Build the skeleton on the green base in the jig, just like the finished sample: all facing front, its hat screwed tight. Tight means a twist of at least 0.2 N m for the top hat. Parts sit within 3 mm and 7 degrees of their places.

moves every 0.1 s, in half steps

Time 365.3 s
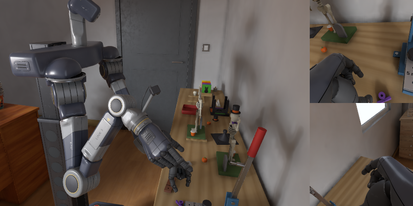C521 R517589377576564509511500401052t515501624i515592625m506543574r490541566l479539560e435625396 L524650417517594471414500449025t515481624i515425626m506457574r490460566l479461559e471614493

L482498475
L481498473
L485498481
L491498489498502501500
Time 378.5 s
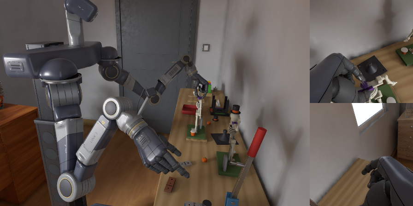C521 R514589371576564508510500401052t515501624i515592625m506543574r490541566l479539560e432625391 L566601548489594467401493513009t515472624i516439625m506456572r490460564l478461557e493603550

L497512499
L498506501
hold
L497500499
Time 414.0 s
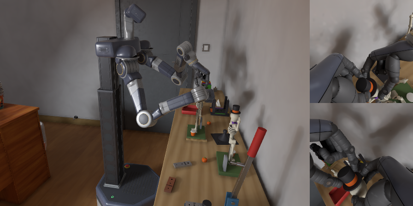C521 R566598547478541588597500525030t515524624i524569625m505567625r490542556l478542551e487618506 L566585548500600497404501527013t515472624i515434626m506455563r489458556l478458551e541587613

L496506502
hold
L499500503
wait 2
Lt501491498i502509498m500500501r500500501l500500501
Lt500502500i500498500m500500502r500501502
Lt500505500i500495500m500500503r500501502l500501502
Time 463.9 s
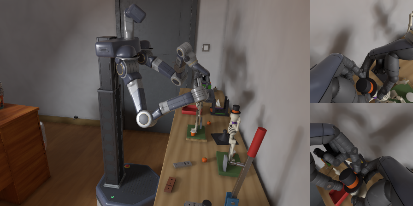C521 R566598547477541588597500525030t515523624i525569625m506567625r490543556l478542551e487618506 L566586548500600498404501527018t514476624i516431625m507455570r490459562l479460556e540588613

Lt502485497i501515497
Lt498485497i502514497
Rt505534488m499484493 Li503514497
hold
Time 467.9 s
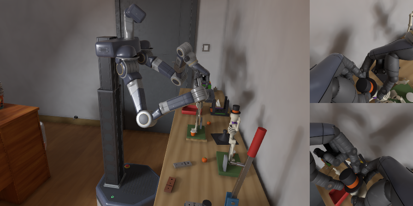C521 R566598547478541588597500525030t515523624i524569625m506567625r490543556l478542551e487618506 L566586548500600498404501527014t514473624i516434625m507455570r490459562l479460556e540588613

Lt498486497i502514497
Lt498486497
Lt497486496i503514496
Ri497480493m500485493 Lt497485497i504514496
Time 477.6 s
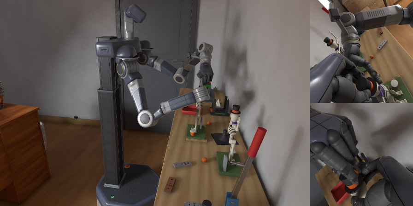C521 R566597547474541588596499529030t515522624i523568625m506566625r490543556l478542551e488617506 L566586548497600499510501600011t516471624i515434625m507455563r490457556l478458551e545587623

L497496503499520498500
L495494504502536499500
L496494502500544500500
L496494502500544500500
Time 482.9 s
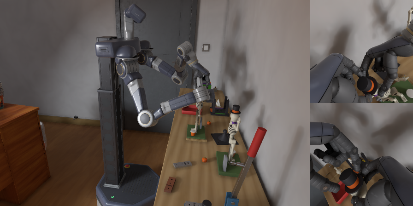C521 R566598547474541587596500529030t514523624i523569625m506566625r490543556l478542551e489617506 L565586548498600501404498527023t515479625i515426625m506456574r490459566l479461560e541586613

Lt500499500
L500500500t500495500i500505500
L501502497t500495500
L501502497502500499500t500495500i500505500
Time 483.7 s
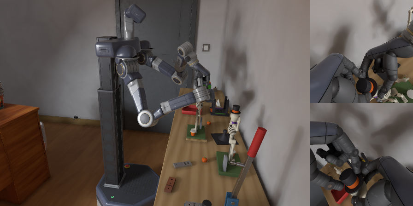C521 R566598547474541587596500529030t514523624i523569625m506567625r490543556l478542551e489617506 L566586548498600502404498527015t515476624i515434626m506456574r490459566l479461560e541586613

Lt501480495i502516495m500500498r500500498l500499498
Lt503466488i505529488m500500497r500500497l500500497
Lt505459482i507537482m500500497r500500497l501500497
Lm500500497r500500497l501499497
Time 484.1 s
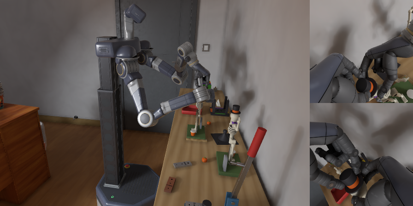C521 R566598547474541587596500529030t514523624i523569625m506567625r490543556l478542551e489617506 L566587548498600502404498527011t515472624i515436625m506456571r490460563l479461557e541586613

Lm500500497r500500497
Lm500500497r500500497l500500498
Lm500500497r500500497l500500498
hold
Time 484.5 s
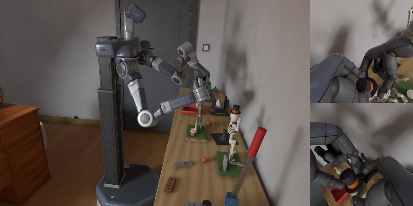C521 R566598547474541587596500529030t514523624i523569625m506567625r490543556l478542551e489617506 L566587548498600502404498527011t515472624i515435625m506456567r490460559l479460554e541586613

L498496501i507536481m500500497r500499497l500499498
hold
Lm500500497l500499498
L499496503
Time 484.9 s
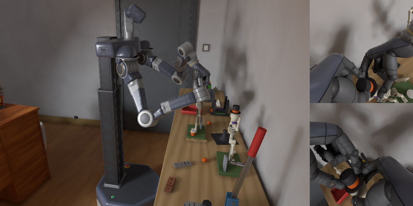C521 R566598547474541587596500529030t514523624i523569625m506567625r490543556l478542551e489617506 L566586547498600502404498527011t515472624i515435625m506456564r490459557l478459551e541585613

Lm500499498r500499499l500499499
Ri499481494m500486494 L499496503497504499500
L497496503497524499500
L497496503498542501500
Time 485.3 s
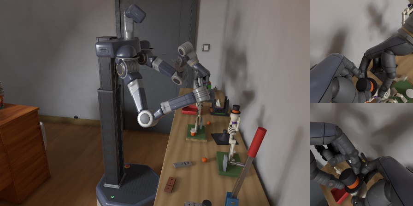C521 R566598547474541587596500529030t514523624i524568625m506567625r490543556l478542551e489617506 L566586548498600501408498539011t518472624i515435625m506455563r490458556l478458551e542586614

L497496503500548500500
L497496503499546498500
L496496502497528499500t498462482r499499500
hold
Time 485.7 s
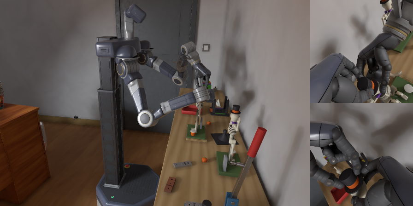C521 R566598547474541587596500529030t515523624i524568625m506566625r490543556l478542551e489617506 L566586548499600501420498560011t523471624i515435625m506455563r490457556l478458551e543589619

Lt494462482i508537481
hold
L496496502500504500500
L496496500500516500500t493462482e507494510
L496496500500528500500
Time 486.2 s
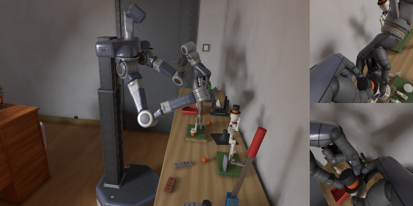C521 R566598547474541588596500529030t515522624i524568625m506566625r490543556l478542551e489617506 L566586548499600502424498564011t523471624i515435625m506455563r489457556l478458551e543588620

L496496500500532500500t492463482i508538480
Rt504536486 L494496501500530500500
L496496502498520501500
L496496502498508501500t490463482i507538480
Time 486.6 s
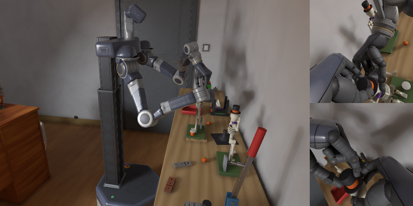C521 R566598547474541588596500528030t515522624i524568625m506566624r490543556l478542551e488617506 L566586548499600502437498578010t523471624i515435625m506455563r489457556l478458551e544589622

hold
hold
L495496503500514500500t489463482
L495498503500528500500
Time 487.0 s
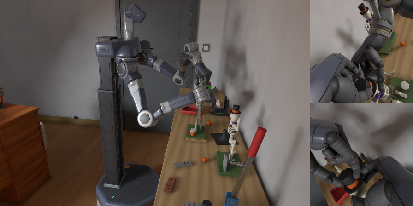C521 R566598547474541588596500528030t516523624i525569625m506566625r490543556l478542551e488617506 L565586547499600502443498582009t519470624i516436625m506455563r489457556l478458551e544589622

L500498504501532502500
R495496503498498501500 L503496507500528500500
R491498504t502529489i496475492m499480492 L508496507499516498500t507469485i503516491
hold
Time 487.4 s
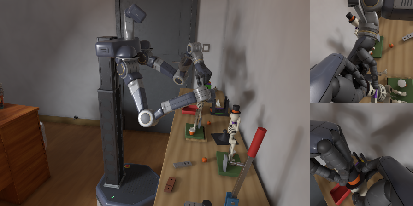C521 R567597547474541588596500528029t516528623i525573626m506571626r490543556l478542551e489617505 L564586547500600502458498591000t512461621i519455619m506455563r489457556l478458551e544589624

L507496506500500500500t508469485i503517490
Lt507468483i504519488
Lt507467483i504520488
hold
L497498503500500500500i504521487
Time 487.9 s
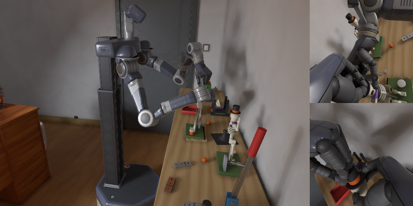C521 R567597547474541588596500528029t516528623i524573626m506570626r490543556l478542551e489617505 L564586547499600502459498591000t512461622i519455620m506455563r489457556l478458551e544589624

Lt508465481
Li504522486
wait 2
Lt508469485i504518488m500500501l500500501
Lt506487494i501500498m500501504r500500502l501502502
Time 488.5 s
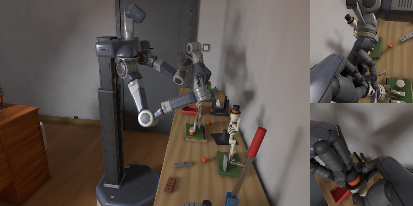C521 R567597547474541587596500528029t516527623i524572626m506570626r490543556l478542551e489617505 L563586547499600502460498592000t511460622i519457620m506455563r489457556l478458551e544589623

Lt503513502i498476505m500501506r501502507l501503505
Lt502525502i497467505m500502508r501502508l501502507
L503500503t500525502i497470505m500501507
Lt500514500i498481501m500500505r500501503l500500503
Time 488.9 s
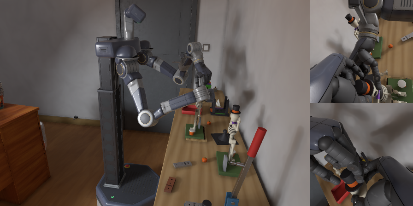C521 R566597547473541587596500529030t515524624i524570625m506567625r490543556l478542551e489617505 L564586547499600502459498591028t514484625i516423626m506457573r490459565l479461558e544589623

Rt502533488i497479493m500484493 Lt501503500i499495500l500500502
Li500501500r500500501
Lt501499500i500503500
hold
Lt500499500
Lt500499500i499501500
hold
R498496501
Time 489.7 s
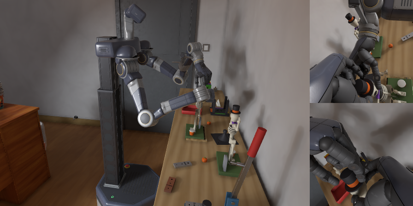C521 R566597547473541587596500529030t515524624i524570625m506567625r490543556l478542551e489617505 L564586547499600502459498591028t515483624i515423626m506457574r491460566l479461560e544589623

hold
R499494503
R499492503
hold
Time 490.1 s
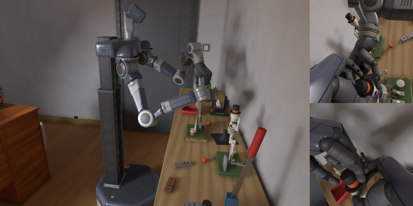C521 R566597547473541587596501529030t514524624i524569625m506568625r490543556l478542551e489617505 L564586547499600502459498591028t515483624i515423626m506457574r491460566l479461560e544589623

R496490502
Rt505534488
R497492503
hold
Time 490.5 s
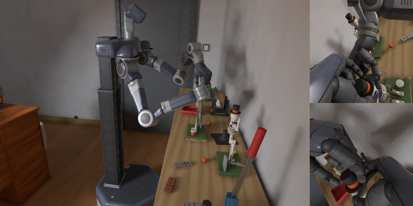C521 R566597547473541587596500529030t514524624i524569625m506567625r490543556l478542551e489617505 L564586547499600502459498591028t515483624i515423626m506457574r491460566l479461560e544589623

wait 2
R498496501
R498498501
R496500502
R496500502t506534488
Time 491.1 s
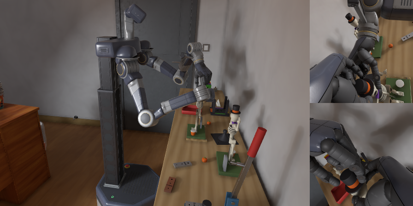C521 R566597547473541587596500529030t514524624i524569625m506567625r490543556l478542551e489617505 L564586547499600502459498591028t515483624i515423626m506457574r491460566l479461560e544589623

R499500503
hold
R497498503
hold
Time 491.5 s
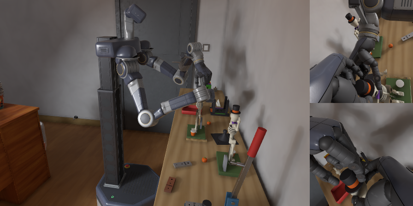C521 R566598547473541587596500529030t514523624i524569625m506567625r490543556l478542551e489617506 L564586547499600502459498591028t515483624i515423626m506457574r491460566l479461560e544589623

hold
R498496501
L499496503
L504490505
L510482507500496500500
L510474508500488500500
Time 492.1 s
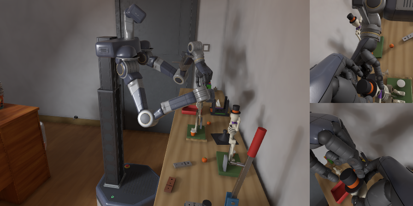C521 R566598547473541587596500529030t514523624i524569625m506567625r490543556l478542551e489617506 L566584548499600502458497591028t515483624i515423626m506457574r491460566l479461560e545587623

Rt507534488 L505466506499480498500
L500462504497476497500
L498466505497476497500
L500478504497484499500
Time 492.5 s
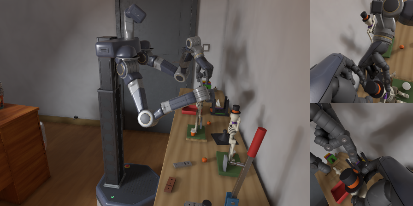C521 R566598547473541587596500529030t515523624i524569625m506567625r490543556l478542551e489617506 L567577548500600501443500582028t515483624i515423626m506457574r491460566l479461560e546583621

L499492503
hold
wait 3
L495500504
hold
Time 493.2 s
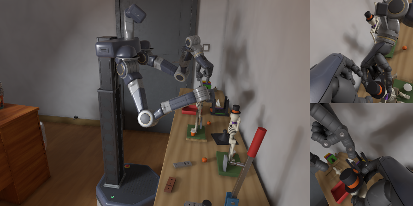C521 R566598547473541587596500529030t515523624i524569625m506567625r490543556l478542551e489617506 L567576548500600500441500581028t515483624i515423626m506457574r491460566l479461560e546583621

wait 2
Li500499500m500500501
Lt500506501i502492501m499499512
Lt500517501i504481501m498486534
Lt500524499i506479499m499456546
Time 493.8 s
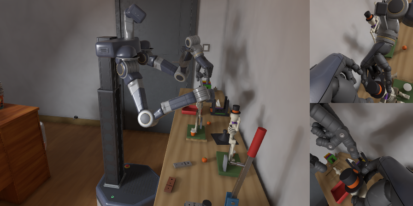C521 R566598547473541587596500529030t515523624i524569625m506567625r490543556l478542551e489617506 L567576548500600500441500581041t515490626i517413627m505455591r491460566l479461560e546583621

Lt501522498i506484498m501443535
Li505489498m502456515
Lt500505499m501477502
Lm500491499
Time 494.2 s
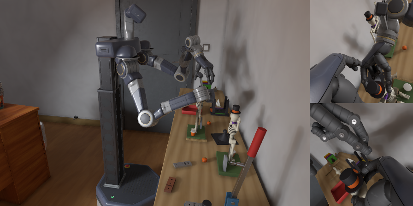C521 R566598547473541587596500529030t515523624i524569625m506567625r490543556l478542551e489617506 L567576548500600500441500581096t515512623i523395625m506397626r491460566l479461560e546583621

hold
L495498504500494500500t500492501i500508500m500508499
L494496505500486500500t500489502i500512501m500512500
L493496503499482498500t500486501i500512500m500512500
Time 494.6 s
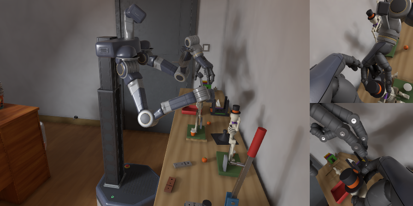C521 R566598547473541587596500529030t515523624i524569625m506567625r490543556l478542551e489617506 L567576549500600500437500578087t515505624i523404626m506402625r491460566l479461560e546583621

L495498503499480498500t500488500i500511500m500512500
Rt507535487i497479493 L495500503500478500500t500491500i500510500m500512500
L495500504500478500500t500490500i500511500m500512500
L497500503500478500500t500490500i500511500m500512500
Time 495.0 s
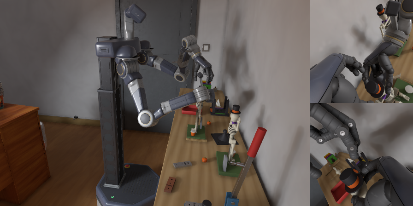C521 R566598547473541587596500529030t515523624i524569625m506567625r490543556l478542551e489617506 L566576549500600500425500566058t515491625i523418626m506417625r491460566l479461560e545582619

L497502503500476500500t500491500i500504500m500505500
L496504502500478500500t500498500i500504500m500505500
L496504502500482500500t500498500
L497504503500484500500t500498499m500502499
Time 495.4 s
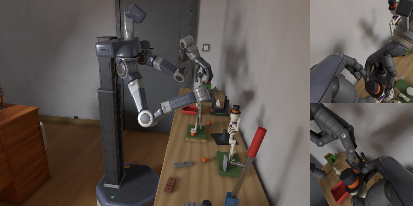C521 R566598547473541587596500529030t515523624i524569625m506567625r490543556l478542551e489617506 L566577549500600500415500553044t515484625i523425626m506425625r491460566l479461560e544582617

L497506503500484500500t500488498i500506499m500505499r500500498l500500498
L497510503502488499500t500497500i500502500m500501500r499500500l501500500
L497512503502492499500t500501501i500499500m500499501
L497512503t500504501i500497500r500500501l500500501
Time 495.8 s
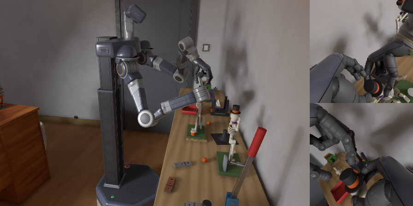C521 R566598547473541587596500529030t515523624i524569625m506567625r490543556l478542551e489617506 L566580549500600501411500545036t515479624i523428626m506427625r490460566l479461559e544583616

L497512503t500502500
L499514503
L499514503
L497514503e501508511
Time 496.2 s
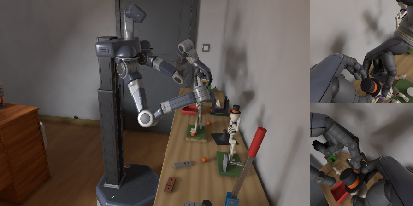C521 R566598547473541587596500529030t515523624i524569625m506567625r490543556l478542551e489617506 L566583549500600501411500545040t515481624i523426625m506426626r490460566l479461560e543585617

L497512503
L497510503
L497508503
L497506503
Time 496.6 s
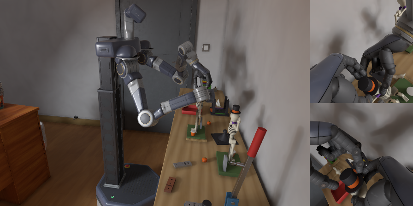C521 R566598547473541587596500529030t515523624i524569625m506567625r490543556l478542551e489617506 L566586549500600501411500545040t515481624i524426625m506426626r490460566l479461560e543587618

hold
hold
hold
Rt509538484i496477492m499483493 L498498501497500499500t500494500i500505500m500505500
Rt509539484m499482493 L497498499
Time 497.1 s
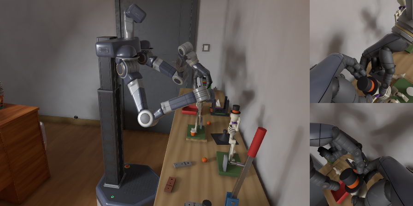C521 R566598547473541587596500529030t515523624i523569625m506567625r490543556l478542551e489617506 L566586549500600500411500545037t515480624i523427625m506427626r490460566l479461560e543587618

R498498501 Lt500495500i500505500m500506500
R498500501 L498498501t500496500i500505500m500506500
Lt500496500i500505500m500506500
Lt500496500i500505500m500506500
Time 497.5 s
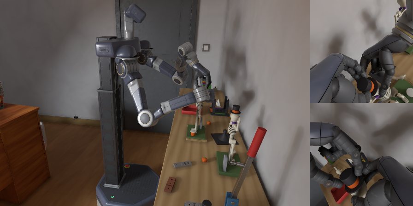C521 R566598547474541587596499529030t515523624i522569625m505566625r490543556l478542551e489617506 L566586548500600500411501545024t515474625i524433626m506435626r490460566l479461560e543587618

Lt500501500i500500499m500503500
Rt508540483m500483493 Lt501485496i499507498m500507497r500500499l500500499
Lt503470488i498514495m500513493r500500497l501500497
Lt503468487i498515495m500514492
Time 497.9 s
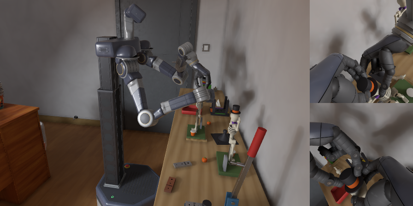C521 R566598547474541587596499529030t516523624i522569625m506566625r490543556l478542551e489617506 L566586548500600500411500545020t515471624i524435625m506437625r490460564l479461558e543587618

Lt503473490i498514496m499513494r500500497l501499497
Lr500500497
Lr500500497l500500498
Rt507540484 Lr500500497l500500498
